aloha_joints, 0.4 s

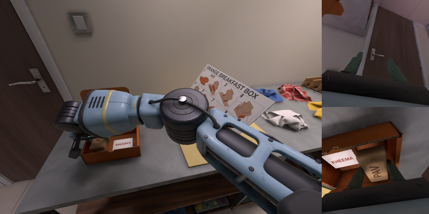R joints 123 -14 -106 53 80 -74 79, 621 103 890, 39 -7 -92, 15 99 -1, 55. L joints 139 56 -66 85 78 -95 26, 601 404 1245, 65 0 -76, 0 100 0, 64. Torso joints 384. Base. Head -19 35. Camera 206 -29 1303, 77 -27 -58, -33 -94 0
[2.424, 0.971, -1.158, 1.476, 1.358, -1.666, 0.453, 0.58, 2.150, -0.239, -1.850, 0.930, 1.401, -1.290, 1.380, 0.50, 0.384, 0.000, 0.000, 0.000, -0.334, 0.615]

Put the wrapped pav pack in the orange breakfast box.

[2.425, 0.971, -1.157, 1.477, 1.359, -1.667, 0.453, 0.58, 2.091, -0.257, -1.923, 0.904, 1.388, -1.215, 1.406, 0.48, 0.384, 0.000, 0.000, 0.000, -0.333, 0.615]
